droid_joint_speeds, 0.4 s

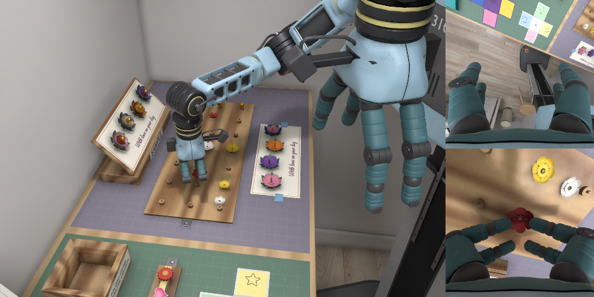R joints 25 34 -38 90 -139 90 121, 467 -238 27, 1 0 -100, 1 100 0, 21, tips 19 -18 109, 19 20 109, -19 14 107, -19 -14 107. L joints 140 63 -104 124 -54 103 -28, 330 221 440, 0 0 -100, 0 -100 0, 112, tips 19 66 131, 19 -66 131, -19 -66 131, -19 66 131. Torso joints 786. Base. Camera 534 523 715, -15 -77 -62, -98 20 -2

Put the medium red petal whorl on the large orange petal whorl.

[-0.67, 0.63, 0.23, 0.79, 0.19, -0.17, 0.08, 0.95, 0.000, 0.000, 0.000, 0.000, -0.003, 0.000, 0.000, 0.000, 0.000, 0.000, 0.000, 0.002, 0.00, 0.00, 0.00, 0.00, 0.00, 0.00, 0.00, 0.00, 0.000, 0.000, 0.000, 0.000, 0.000, 0.000, 0.000, 0.000, 0.000, 0.000, 0.000, 0.000, 0.000, 0.000, 0.000, 0.000]
